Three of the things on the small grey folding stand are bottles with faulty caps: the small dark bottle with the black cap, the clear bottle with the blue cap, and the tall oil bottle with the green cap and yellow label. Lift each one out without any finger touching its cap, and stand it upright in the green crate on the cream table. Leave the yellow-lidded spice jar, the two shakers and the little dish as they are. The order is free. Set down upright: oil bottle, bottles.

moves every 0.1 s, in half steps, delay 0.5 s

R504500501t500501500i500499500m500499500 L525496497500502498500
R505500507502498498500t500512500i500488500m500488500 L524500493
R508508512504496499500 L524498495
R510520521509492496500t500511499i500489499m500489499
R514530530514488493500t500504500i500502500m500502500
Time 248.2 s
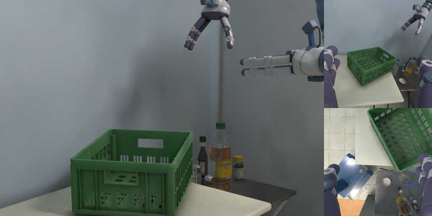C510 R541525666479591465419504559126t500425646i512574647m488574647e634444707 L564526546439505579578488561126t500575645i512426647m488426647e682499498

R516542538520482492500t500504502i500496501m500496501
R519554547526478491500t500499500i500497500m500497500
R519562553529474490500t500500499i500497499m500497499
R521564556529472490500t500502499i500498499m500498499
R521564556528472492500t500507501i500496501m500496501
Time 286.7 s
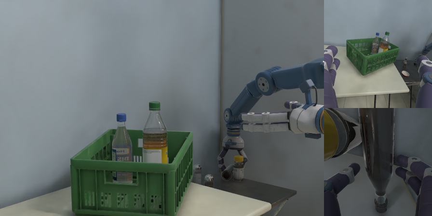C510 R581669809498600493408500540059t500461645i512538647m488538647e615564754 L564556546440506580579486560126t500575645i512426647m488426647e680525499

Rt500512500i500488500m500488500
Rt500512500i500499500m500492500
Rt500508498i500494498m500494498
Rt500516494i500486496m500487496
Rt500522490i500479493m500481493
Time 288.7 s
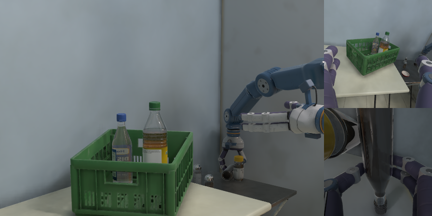C510 R581670809497600493408500540037t500473645i512528646m488527646e614565754 L564556546440506580579486560126t500575645i512426647m488426647e679525499

R488450499505486497500
R492450498507480495500
R495454497507478495500
R493458492509474498500
R489462483506472499500
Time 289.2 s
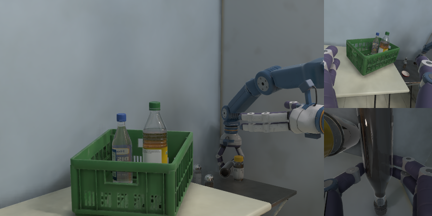C510 R578666810498600493408501538037t500473645i512528646m488527646e614564754 L564556546440506580579486560126t500575645i512426647m488426647e679525499

R481462475506470501500
R475460466504470501500
R469456454503470503500
R468450440500476502500
R471444426496480499500
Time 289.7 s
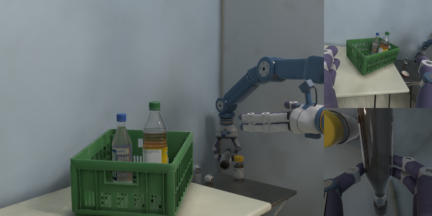C510 R574656810501600499402502520037t500473645i512528646m488527646e616554757 L564556546440506580579486560126t500575645i512426647m488426647e679525499

R488438415492490490500
R505432409490502481500
R527432414489512473500
R546436420490518469500
R558440433493522468500
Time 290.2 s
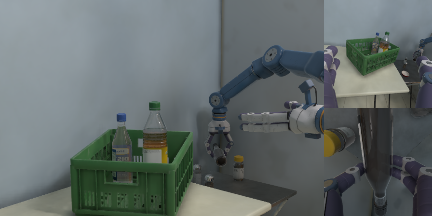C510 R564648800500600501400500496037t500473645i512528646m488527646e622546760 L564556546440506580579486560126t500575645i512426647m488426647e679525499

R562442440493524466500 L523496497
R563442446493522466500
R564442448495522466500
R566440449497522465500
R566440451498522463500
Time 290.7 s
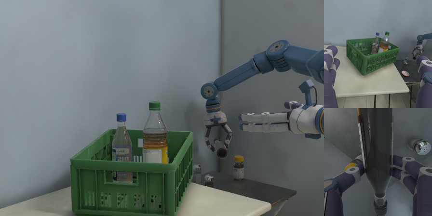C510 R566634778522597493403522503037t500473645i512528646m488527646e626541761 L564556546440506580579486560126t500575645i512426647m488426647e679525499

R564438450498522463500
R562438448500524463500
R557438445499524465500
R554440438499524465500
R545446424499528469500
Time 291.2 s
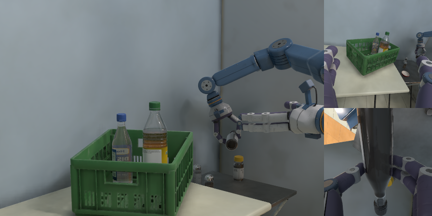C510 R577622765547587484415549520037t500473645i512528646m488527646e627539761 L564556546440506580579486560126t500575645i512426647m488426647e680525499

R534454409498532473500
R522466400494536478500
R514476399492538482500
R505482403492538482500
R501486408492538482500
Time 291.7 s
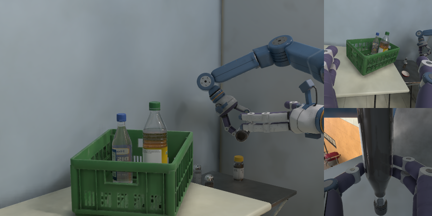C510 R585610751564572475436569534037t500473645i512528647m488527646e626537761 L564556546440506580579486560126t500575645i512426647m488426647e680525499

R500488416494538480500
R500486424494538478500
R498484432497536475500
R497484436498534473500
R497486438498530471500
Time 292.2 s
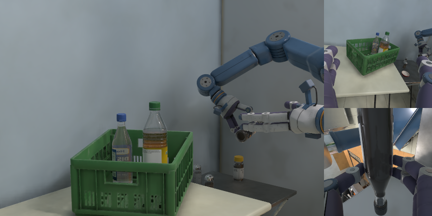C510 R585604723565558451463580547037t500473645i512528647m488527646e622530757 L564556546440506580579486560126t500575645i512426647m488426647e680525499

R495488440499530469500
R492490441499528469500
R492492441499528469500
R491494439499528469500
R487498438499530469500
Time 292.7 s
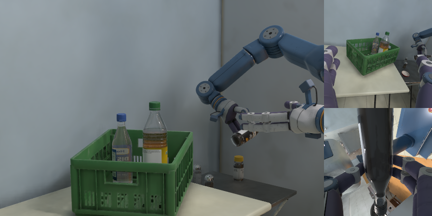C510 R582602704560544433495586552037t500473645i512528646m488527646e615527752 L564556546440506580579486560126t500575645i512426647m488426647e680525499

R485500435498530471500
R485502435498530471500
R485502437498532471500
R482502439498532471500
R482502439498532471500
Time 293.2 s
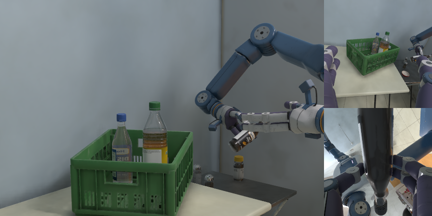C510 R577600687553527420530583548037t500473645i512528646m488527646e605524744 L564556546440506580579486560126t500575645i512426647m488426647e680525499

R482502441500530471500
R482502443500530471500
R481500447498530471500
R482500449499530469500
R482500451501530467500
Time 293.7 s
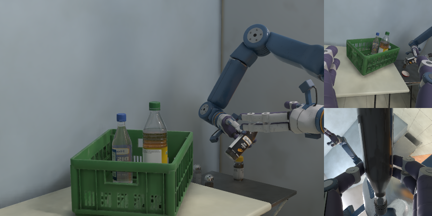C510 R572601672539515409557573537037t500473645i512528646m488527646e599525738 L564556546440506580579486560126t500575645i512426647m488426647e680525499

R483500455500528469500
R483500457500528469500
R484502460501526467500
R483506464501526467500
R485510466501526467500
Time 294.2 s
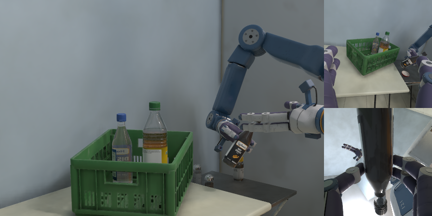C510 R567600657519505402581555519037t500473645i512528646m488527646e594524731 L564556546440506580579486560126t500575645i512426647m488426647e680525499

R486514468501526467500
R489520473501524467500
R491528477503524468500
R494538482504520474500
R497544487502516480500
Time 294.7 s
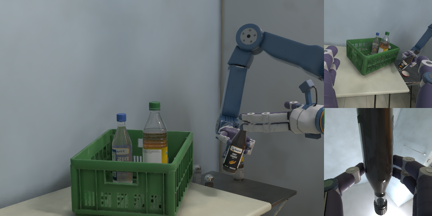C510 R561601645497502400596527498037t500473645i512528646m488527646e589523722 L564556546440506580579486560126t500575645i512426647m488426647e680525499

R499544494501510488500
R500540500
R502534502502502498500
R504526501
R506518501
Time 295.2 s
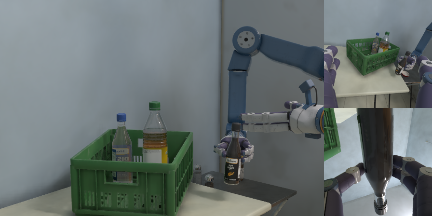C510 R557609639480506402598503480037t500473645i512528646m488527646e583526711 L564556546440506580579486560126t500575645i512426647m488426647e680525499

R503512503
hold
R503500503
hold
hold
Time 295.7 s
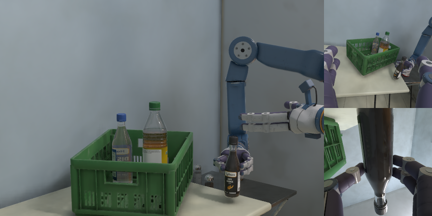C510 R557617638478507403598500478037t500473645i512528646m488527646e580532706 L564556546440506580579486560126t500575645i512426647m488426647e680525499

hold
hold
R503498505
hold
hold
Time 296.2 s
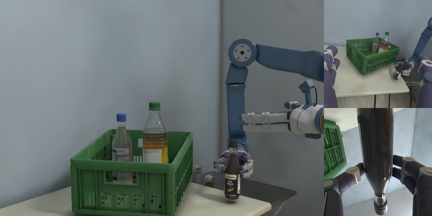C510 R557618638478507403598501478037t500473645i512528646m488527646e580533706 L564556546440506580579486560126t500575645i512426647m488426647e680525499

hold
R503500503
R503504503
R504506501
R504508501
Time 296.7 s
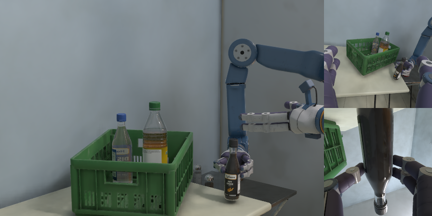C510 R557618638478507403598501478037t500473645i512528646m488527646e580533706 L564556546440506580579486560126t500575645i512426647m488426647e680525499

R503508503
R503508503
R503508503500500500500
R503508503
R504494501 L521496496
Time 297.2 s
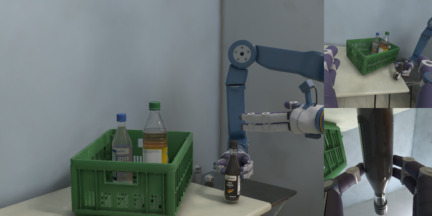C510 R557620638478507403598500478037t500473645i512528646m488527646e579535705 L564556546440506580579486560126t500575645i512426647m488426647e680525499

hold
hold
hold
hold
hold
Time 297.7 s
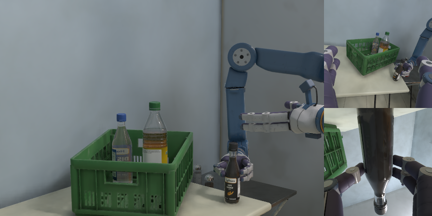C510 R557621638478507403598500478037t500473645i512528646m488527646e579536705 L564556546440506580579486560126t500575645i512426647m488426647e680525499

R503498503t500519494i500483495m500484495
Rt500507499i500493499m500494499
Rt500499500i500501500m500501500
R503498503t500497500i500503500m500503500
Rt500496500i500505500m500505500
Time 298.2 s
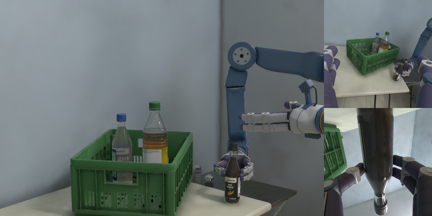C510 R557621638478507403598500478037t500473645i512528646m488527646e579536705 L564556546440506580579486560126t500575645i512426647m488426647e679525499

Rt500487500i500514500m500514500
Rt500487500i500511500m500512500
Rt500491500
Rm500503500
hold
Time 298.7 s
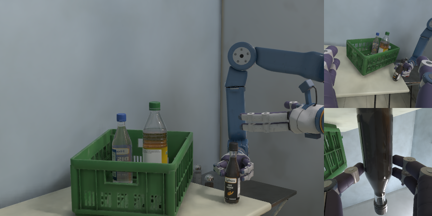C510 R557621638478507403598500478043t500470645i512530647m488529647e579536705 L564556546440506580579486560126t500575645i512426647m488426647e679525499

hold
R503498503504500499500
R503498503509502498500
R503496503517504498500
R504496501524504495500
R502494500530504494500
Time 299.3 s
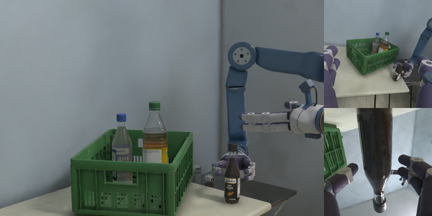C510 R557621638478507403598500478066t500458645i512541647m488542647e579536705 L564556546440506580579486560126t500575645i512426647m488426647e679525499

R502496500532506493500
R502494500535506491500
R504494501537506490500
R504494501537506490500
R504496501535506491500
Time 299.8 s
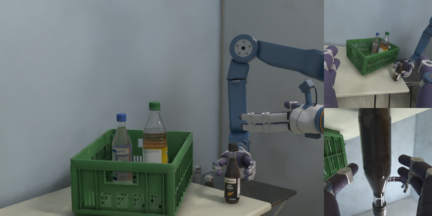C510 R557621638477520405597500476066t500458645i512542647m488542647e581530707 L564556546440506580579486560126t500575645i512426647m488426647e679525499

R504496501531506490500
R504496501526506491500
R504496501520504494500
R502498500513502497500
hold
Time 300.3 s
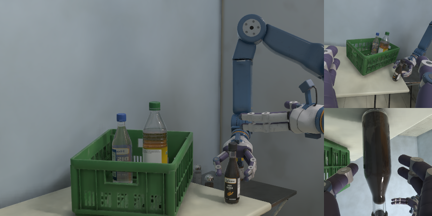C510 R557620638475550417596500471066t500458645i512542647m488542647e586514706 L564556546440506580579486560126t500575645i512426647m488426647e679525499

R503500503
hold
hold
Rt500505500i500495500m500495500
Rt500512500i500488500m500488500
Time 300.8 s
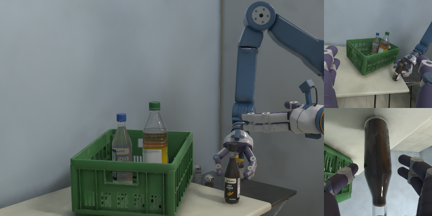C510 R557620638476565428595500468066t500458645i512542647m488542647e591503696 L564556546440506580579486560126t500575645i512426647m488426647e679525499

Rt500512500i500488500m500488500
Rt500512500i500488500m500488500
Rt500512500i500488500m500488500
Rt500502499i500499499m500498499
Rt500508497i500496498m500494498
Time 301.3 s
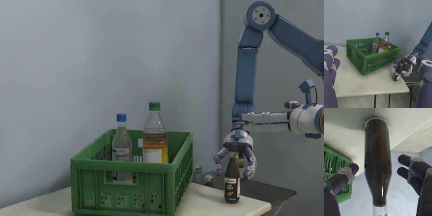C510 R557620638476565428595500468062t500460645i512540647m488540647e591503696 L564556546440506580579486560126t500575645i512426647m488426647e679525499

Rt500516494i500490496m500489496
R504498501t500519494i500486497m500486496
Ri500487497m500486496
Rt500519494i500485496m500484496
hold
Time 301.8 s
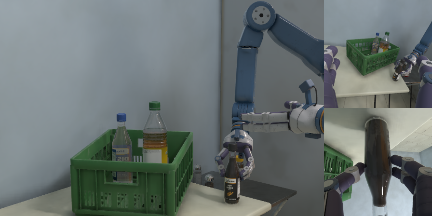C510 R557620639476565428595500468041t500470646i512528647m488529647e591503696 L564556546440506580579486560126t500575645i512426647m488426647e679525499

hold
R504494501 L521494496
R503484503e488502481 L521482496e453438519
R503468503e486486481 L523466497e453422519
R505452503e486470481 L523452499e455410517
R505444503e492462482 L525444499e459408518
R505438503e495458485 L523438497e459406518
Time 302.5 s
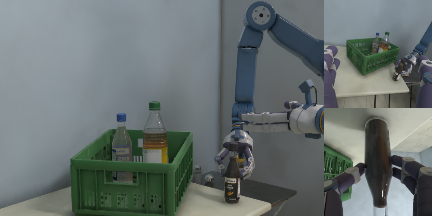C510 R557620638476565428595500468038t500472645i512527646m488528646e591503696 L564556546440506580579486560126t500575645i512426647m488426647e679525499

R504440501e494460482 L524438495e459406518
R504448501e488466479 L524446495e457406517
R504454501e484472478 L523452497e455408517
R503454503e486470479 L523452497e455408517
R505460503e482476478 L525458497500502498500e453408519
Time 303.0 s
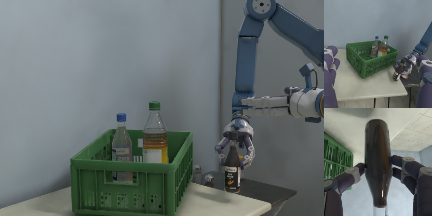C510 R557610638476565428595500468038t500472645i512527646m488528646e591495696 L564546546440506580579487560126t500575645i512426647m488426647e679517499

R505472503e479488475 L526472495e451418518
hold
hold
hold
hold
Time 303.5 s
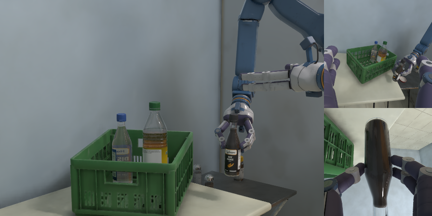C510 R557597638476565428595500468038t500472645i512527646m488528646e592481696 L563533546440506580579486560126t500575645i512426647m488426647e680505499

hold
R498486502500502500500
R490474500500504500500
R476456497500510502500 L523496497
R464442494500514502500
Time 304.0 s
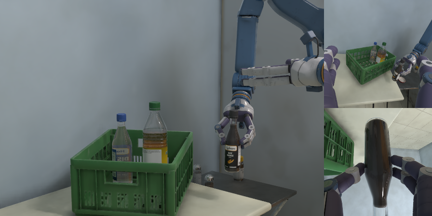C510 R557595638476565428595500468038t500472645i512527646m488528646e591478696 L563531545441506581579486559126t500575645i512426647m488426647e679500499

R449426491500516500500
R439418489500518500500
R429418489500522502500
R422424489500524502500
R414434490500524502500
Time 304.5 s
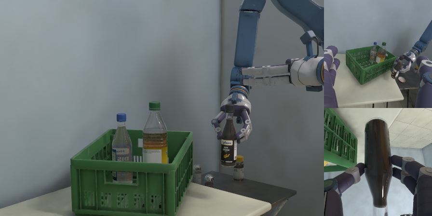C510 R553590638472565429593500464038t500472645i512527646m488528646e593475695 L563531546441506581580486559126t500575645i512426647m488426647e679500499

R408448490500524500500
R402468489498524500500
R398486488498524500500
R400506491500522502500
R402524491500522502500
